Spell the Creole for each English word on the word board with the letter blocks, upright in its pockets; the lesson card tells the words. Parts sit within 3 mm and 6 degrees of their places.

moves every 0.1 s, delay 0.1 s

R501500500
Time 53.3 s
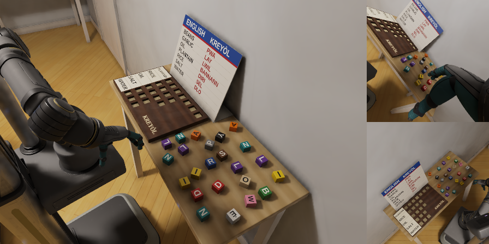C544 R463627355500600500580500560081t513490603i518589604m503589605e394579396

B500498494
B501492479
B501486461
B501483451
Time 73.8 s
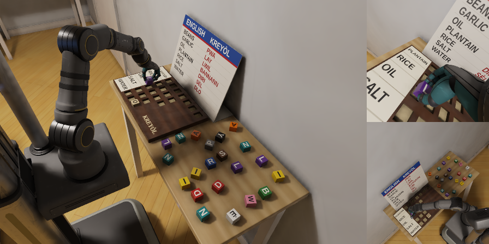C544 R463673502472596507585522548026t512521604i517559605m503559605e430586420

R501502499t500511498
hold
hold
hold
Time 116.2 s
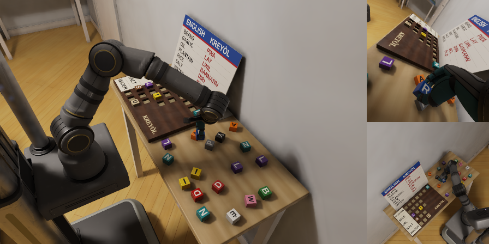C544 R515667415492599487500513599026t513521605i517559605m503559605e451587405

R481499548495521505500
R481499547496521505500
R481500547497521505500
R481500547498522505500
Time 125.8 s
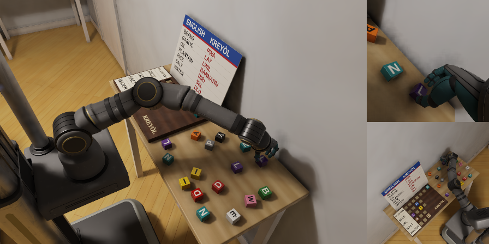C544 R572681393500600500588500548030t513518605i518561605m503560605e478619403

Rt500506500i500495500m500495500
Rt500502499i500499500m501500500
R500500500t500506498i500497499m500499499
R500499500t501510498i499495499m500498499
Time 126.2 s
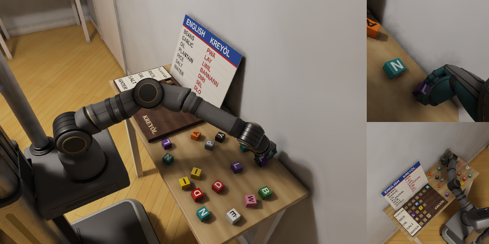C544 R572683393500600500588500548027t513520605i518559606m504560605e478619403

R500495500t501512497i499493498m500496499
R500487500
R500480500i500492498m500495499
R500476500
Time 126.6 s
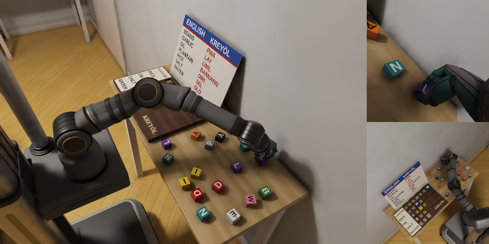C544 R572679393500600500588500548026t513521604i517559605m503559605e478618403

R500476500
R500484500
hold
hold
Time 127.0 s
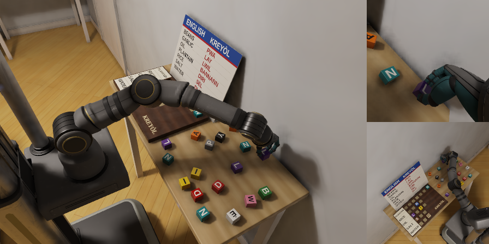C544 R572673393500600500588500548026t513521604i518559605m503559605e477616403

hold
R495493503500500501500
R489488509501500502500
R476485520501500503500
R464487530501500503500
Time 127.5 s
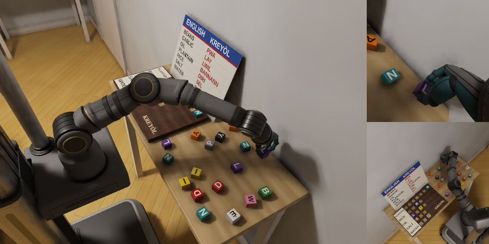C544 R569670395499600501588501548026t513521604i518559605m503559605e474612406

R455490538501500504500
R450494541501500504500
R449498542501500505500
R448499543501500505500
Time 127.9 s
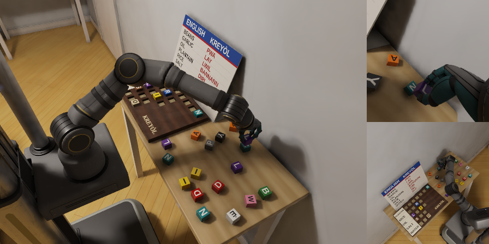C544 R553667409495600502588503548026t513521604i518559605m503559605e460600417

R449500543501499505500e457479518
R449500542501499505500e456481515
R449500542501500505500
R449500542501500505500
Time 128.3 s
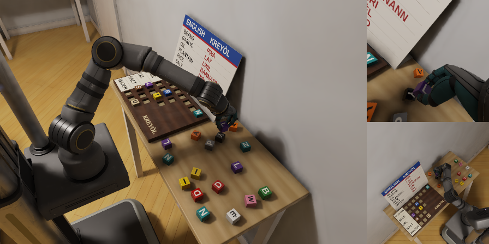C544 R535667424490599504587507549026t513521604i518559605m503559605e444593422

R449500542502500505500
R449500542501500505500
R449499542501500505500
R449499542501499505500
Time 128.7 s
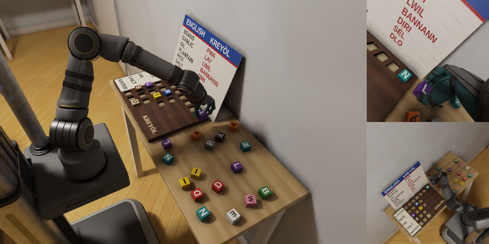C544 R516667440484599505587511548026t513521604i518559605m503559605e428588423

R450500542502499505500
R450500542502500505500
R450501542501500505500
R451503541501500504500
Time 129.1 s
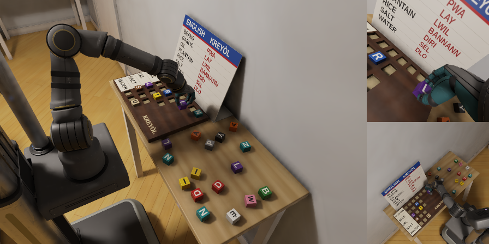C544 R497667456479597507586515549026t513521604i518559605m503559605e414587423

R455507537501500504500
R462512531501500503500
R476515520501500503500
R489517510
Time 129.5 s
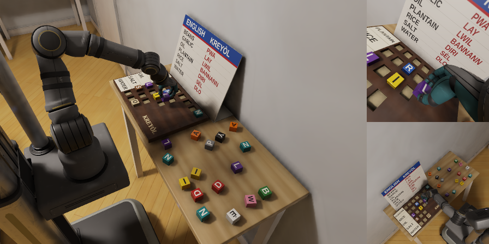C544 R481670469475596508585518549026t513521604i518559605m503559605e405590424

R498513502
R500507500
hold
hold
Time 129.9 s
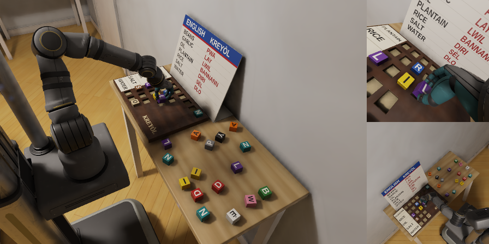C544 R479674471474596508585519549026t513521604i518559605m503559605e406590425

hold
hold
hold
R502500499
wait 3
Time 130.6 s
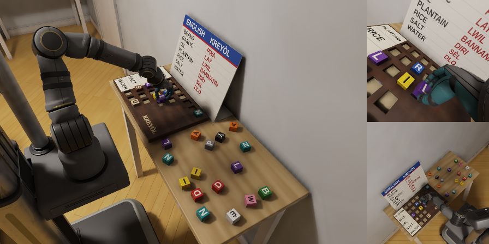C544 R480675471474596508585519549026t513521604i518559605m503559605e406590425

R502503498
R502507498
R502507498
R502505499
R503502498
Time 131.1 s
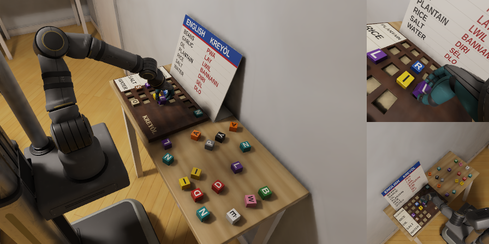C544 R480677471474596508585519549026t513521604i518559605m503559605e407591426

R504501498499501500500
R502502499499501497500
R500503500498500493500
R496505501496500487500t499511498i500494499m500496498
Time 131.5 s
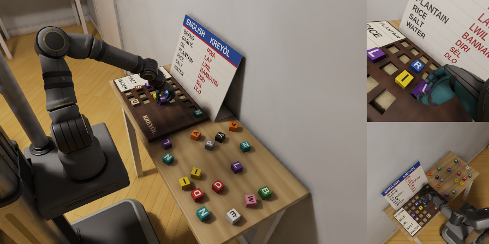C544 R481677470476597508586518548026t513520604i518558605m503558605e406591427

R495506501495500483500
R496505501496500486500
hold
hold
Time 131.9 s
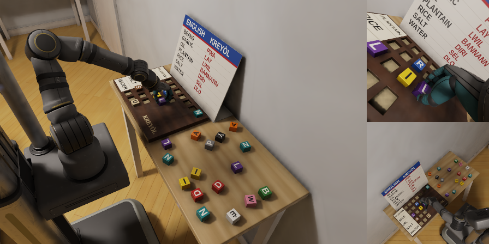C544 R479679471493600503588505548026t513520605i518558605m503558605e398594427

hold
R499501500498500495500t500506499i500497500m500498500
R498503500497500491500t500501500i500501500m500500501
R498503500498500492500t500499500m500501500
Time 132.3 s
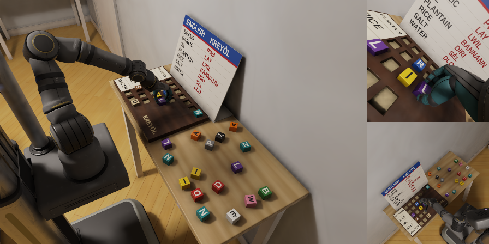C544 R479679471496600501588503548026t513519605i518558606m503558605e395596427

Rt500498500i500501500m500501500
Rt500498500i500502500m500502499
Rt500497500i500503500m500503500
Rt500496500i500504500m500503500
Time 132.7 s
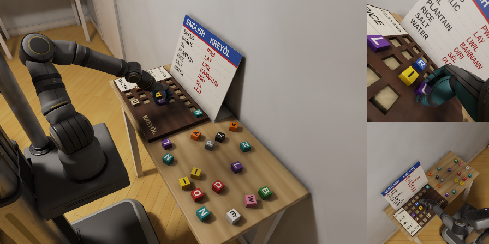C544 R479680471502600500588499548031t513517605i518560605m503560605e393597427

R501499500t500497500
R501495499t500499500m500502500
R501489499
R503481495i499500500e495497493
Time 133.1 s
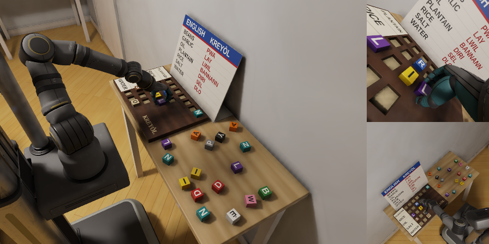C544 R479679471502600500588499548037t513514605i518564605m503563605e393597427

R507477490e497494491
R515479478e506486488
R523485466e516480485
R529491456e527474481
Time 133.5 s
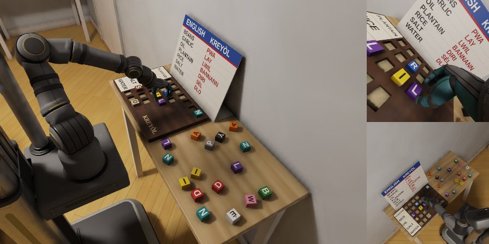C544 R482672466502600500588499548037t513515605i518564605m503564605e394593423

R533494451e534472477
R533497448e538472473
R533499446e539475470
R530500445499500500500e537479467
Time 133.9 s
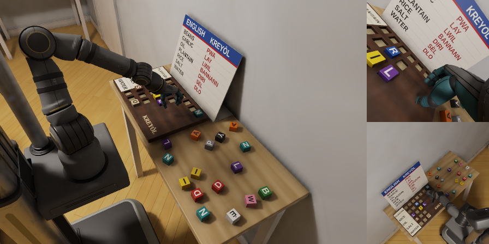C544 R493670448501600500588499548037t513515605i517564605m503564605e408582413

R529500444e534483464
R525500443499497500500
R523500442500494500500
R520500441500487500500
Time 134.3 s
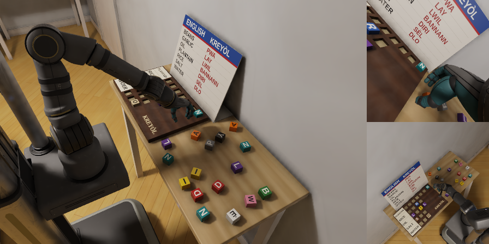C544 R503670428501600500587499550037t513515605i517564605m503564605e420577399

R518500440499482500500
R515500439499478500500
R513500439499477501500
R512502439500477501500
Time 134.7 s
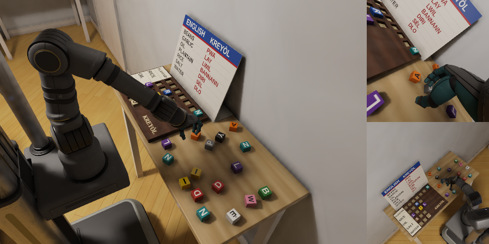C544 R509670406501600500573499568037t513515605i517564605m503564605e429577382

R511506441500477501500e524513448
R509512448499477501500e524518453
R507517458499478501500e524520459
R505519472499482500500
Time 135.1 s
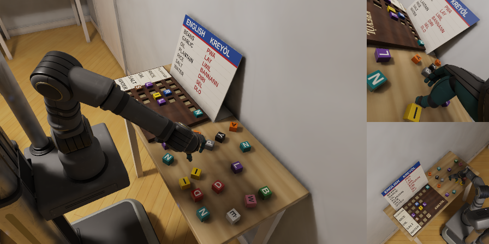C544 R512672385500600500550500587037t513515605i517564605m503564605e438583363

R503517484500487500500
R501511494500492500500
R501505499
hold
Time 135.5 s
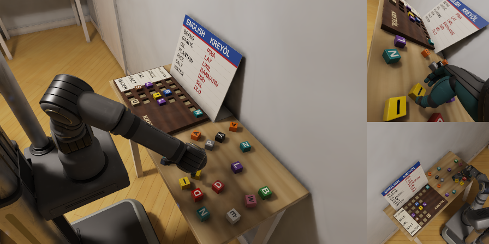C544 R513678379500600501535499594037t513515605i517564605m503564605e442587357

hold
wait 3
R500500501
hold
hold
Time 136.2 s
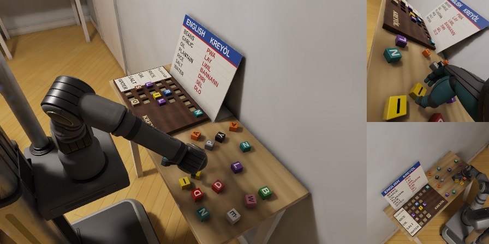C544 R513678380500600500535500594037t513515605i517564605m503564605e442587357

hold
R499509501t500504500i500497500m500498500
R498516501t500506500i500494500m500495500
R498515501t500506500
R500507500t500506500i500494500m500495500
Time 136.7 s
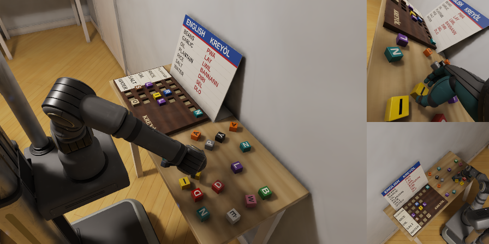C544 R512682380500600500535499594029t513518605i517560606m503561605e444589356

R500502500t500501500i500499500m500495500
Rt500504499i500497499m501500500
R500499500t500508498i500495499m500499500
R500495500t501513497i500492498m500498499
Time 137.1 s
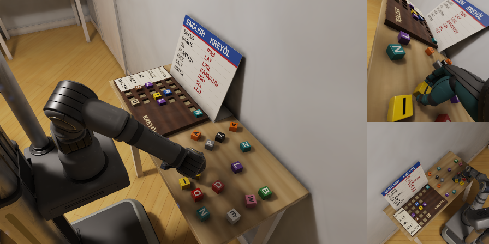C544 R512683380500600500535500594027t513519605i518559605m503559605e444589356

R500487500
R501480500t501512497i500491498m500495498
R501476500
R501477501
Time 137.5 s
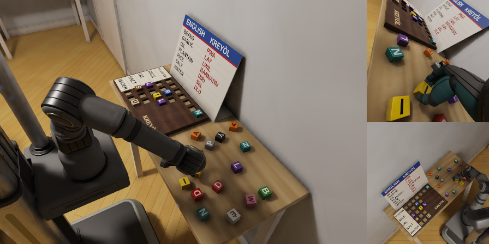C544 R512678380500600500535500594026t513520605i518558605m503559605e441586358

R500485501m500496499
R500493500
hold
hold
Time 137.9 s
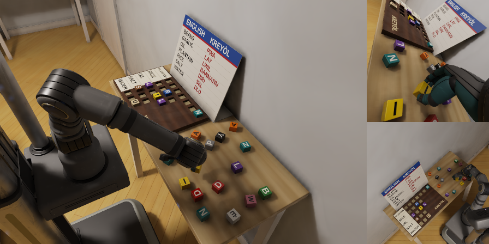C544 R512673380500600500535500594026t513520605i518558605m503559605e440585360

hold
R500494505502502500500
R498489512505505501500
R494486527508508500500
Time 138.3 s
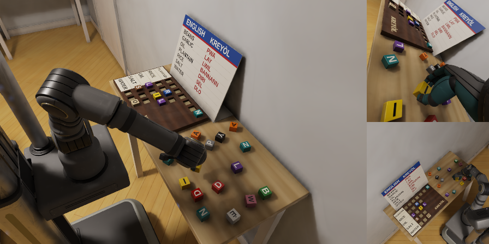C544 R512671381500600503538497593026t513520605i518558605m503559605e439584361

R491488540510510500500
R488491551510511500500
R487494557511512500500
R486497559510513501500e486489534
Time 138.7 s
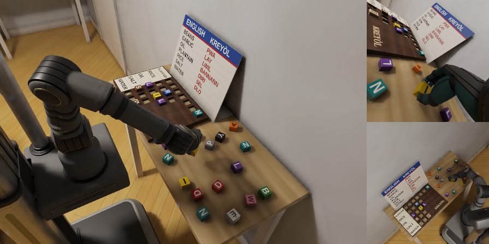C544 R508667399502599515550486586026t513520605i518558605m503559605e433580369

R486499560508514502500
R486500560505515503500
R486501560503515504500
R486501560501515506500e480498550
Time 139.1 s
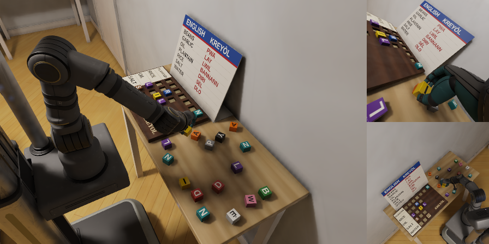C544 R503667421502598522565482574026t513520605i518558605m503559605e428576386

R487501561499514508500e481501540
R487500561497513510500
R488499561496512511500
R489498561495511511500
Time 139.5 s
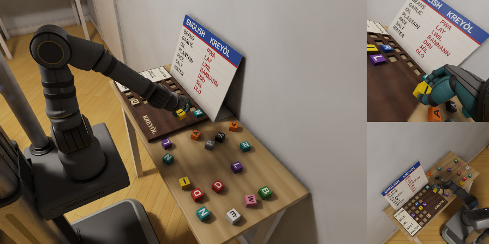C544 R498667443494598519578493562026t513520605i518558605m503559605e421577401

R489499561494510512500
R488502562494509513500
R488505560494509513500t502512497
R489509553495508512500
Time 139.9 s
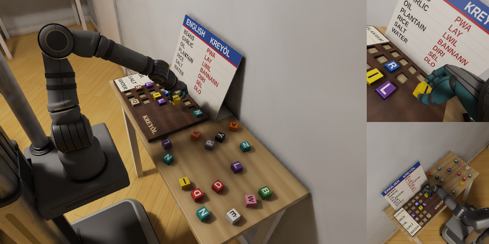C544 R494668465480597512585511552025t513520605i518558605m503559605e414588423

R491512543496506510500
R494515526498504507500
R498516512
R500511502
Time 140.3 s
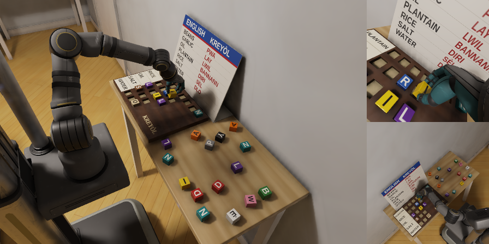C544 R491673477471595509586521546025t514520605i518558605m503559605e414596433

R501506500
hold
R501500499
hold
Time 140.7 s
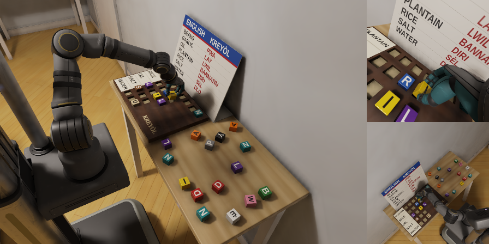C544 R491675477471595510586521547025t514520604i518558605m503559605e415596433

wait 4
R501499499
hold
hold
R501504498500499499500
R502507498
R502507498501499499500
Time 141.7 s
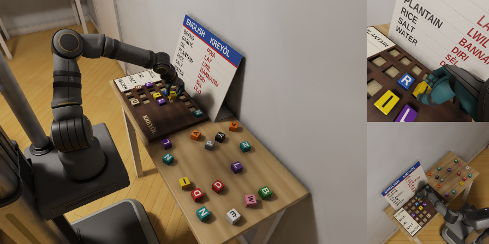C544 R491676477472596510586520547025t514520604i518558605m503559605e415596433

R503504498
R503502498
R504501498
R502502499499500497500
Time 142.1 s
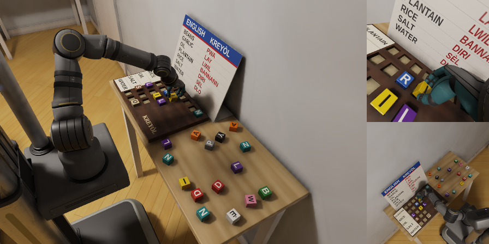C544 R492677477473596510586519548025t514520605i518558605m503559605e416596433

R499503500497500493500
R496505501496500486500
R494506501495500483500
R495504501496500486500
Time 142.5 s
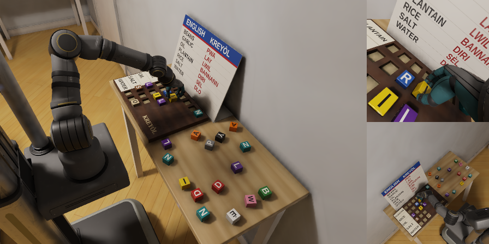C544 R491679477486599506588509547025t514520605i518558605m503558605e410597434

R498502500
hold
Rt499512498i499492498m501497499
hold
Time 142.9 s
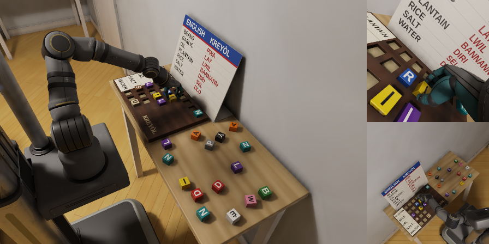C544 R491679477492600504588505547026t514520605i518558605m503558605e407598434

Rt500509498i499494499
R499501500499500496500t500503500i500498500m500499500
R498503500497500492500t501500500i501500500m499500500
R498503500498500492500t501499500i501501500m499501500
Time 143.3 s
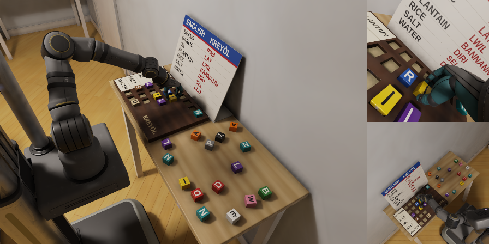C544 R490680477497600502588502547027t513518605i518558606m504559605e405599434

Rt501499500i500502500m500502500
Rt500498500i500503500m500503500
Rt500496500i500504500m500504500
Ri500504500
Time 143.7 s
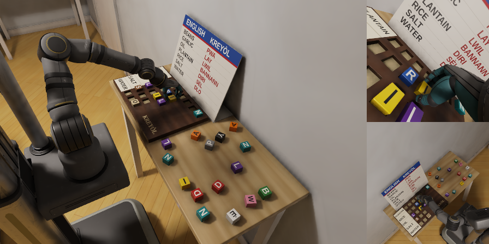C544 R490680477501600502588499547033t514516605i518562606m503562605e403600434

R500499499t499498500
R500494499
R501488499
R505481495
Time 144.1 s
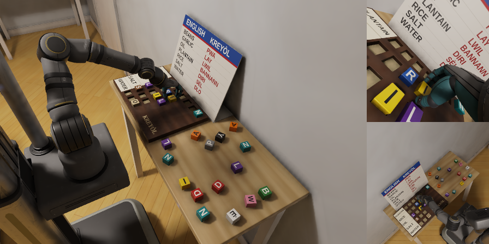C544 R490678477501600502588499547037t513514605i518564606m503563605e402600434

R511477489
R521480477
R531485467499501500500
R539491458e532481489
